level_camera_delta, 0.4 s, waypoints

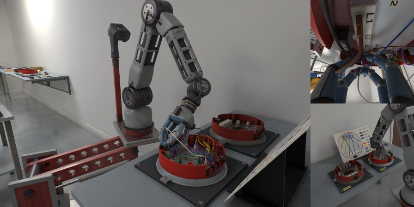R 36 341 665, -52 69 -50, 68 -1 -73, 14, tips 18 -13 146, 18 17 146, -18 4 146, -18 -4 146. Base. Camera 414, -1 27 96, 100 2 0

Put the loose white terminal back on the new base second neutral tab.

R501495500500500500492t501505500i500491500m500457464r500543464 B500500500
